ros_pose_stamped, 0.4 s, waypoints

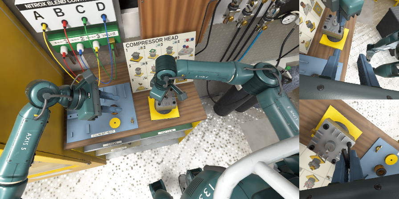R 457 49 208, 1 1 -100, -70 71 0, 5. L 419 220 327, -1 -71 -71, -100 2 -1, 34. Base. Camera 190 168 807, 41 -11 -91, -26 -97 0
right_pose: {position: {x: 0.4567, y: 0.0490, z: 0.2083}, orientation: {x: -0.380, y: 0.925, z: 0.002, w: 0.004}}
right_gripper: {position: 0.0054}
left_pose: {position: {x: 0.4186, y: 0.2200, z: 0.3271}, orientation: {x: 0.646, y: -0.660, z: 0.271, w: 0.271}}
left_gripper: {position: 0.0337}
base: {forward: 0.0000, left: 0.0000, turn_left: 0.000}

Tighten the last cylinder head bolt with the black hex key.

right_pose: {position: {x: 0.4568, y: 0.0492, z: 0.2035}, orientation: {x: -0.380, y: 0.925, z: 0.002, w: 0.004}}
right_gripper: {position: 0.0000}
base: {forward: -0.0002, left: 0.0000, turn_left: 0.000}
